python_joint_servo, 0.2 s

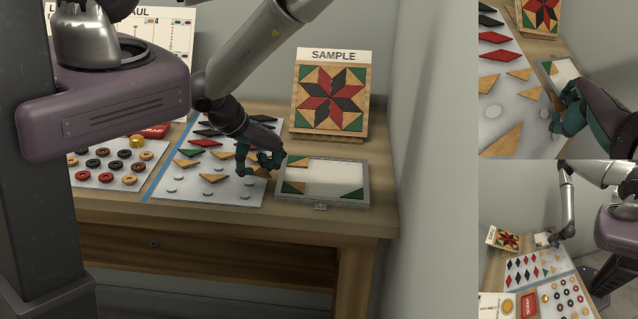R joints 27 85 32 126 22 -73 -32, 395 34 27, 3 -1 -100, 94 -33 3, 16, tips 17 25 106, 17 68 108, 6 43 70, -10 41 62, -22 39 56. Torso joints 901. Base. Camera -315 -735 608, 57 68 -46, 76 -65 0
arm.servo_j([0.478, 1.491, 0.560, 2.193, 0.388, -1.278, -0.550])
arm.gripper.move(0.016)
arm.move_thumb(0.017, 0.025, 0.106)
arm.move_index(0.017, 0.068, 0.108)
arm.move_middle(0.006, 0.043, 0.070)
arm.move_ring(-0.010, 0.041, 0.062)
arm.move_little(-0.022, 0.039, 0.056)
torso.move(0.901)
base.move(0.000, 0.000, 0.000)

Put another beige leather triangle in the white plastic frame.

arm.servo_j([0.525, 1.494, 0.643, 2.089, 0.619, -1.323, -0.488])
arm.gripper.move(0.014)
arm.move_thumb(0.017, 0.026, 0.106)
arm.move_index(0.017, 0.066, 0.107)
arm.move_little(-0.021, 0.039, 0.057)
